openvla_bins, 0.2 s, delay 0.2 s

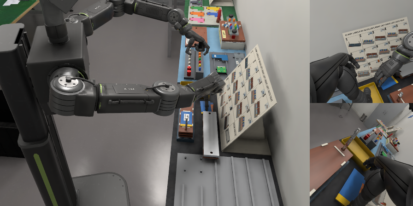R 232 -7 1367, 4 77 63, 3 -64 77, 81, tips 12 -18 99, 18 96 100, 3 96 102, -10 97 99, -24 94 81. L 195 -218 1357, 2 99 16, -100 0 7, 35, tips 13 -7 94, 13 -72 95, 5 -36 62, -8 -33 55, -18 -33 50. Base. Camera 899, -1 -78 -63

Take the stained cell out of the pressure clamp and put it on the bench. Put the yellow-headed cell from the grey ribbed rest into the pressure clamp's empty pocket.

128 127 127 128 146 145 255 128 128 128 128 128 128 128 128 128 128 128 128 128 128 128 123 122 122 99 126 127 111 128 128 128 128 128 128 128 128 128 128 128 128 128 128 128 128 128 128
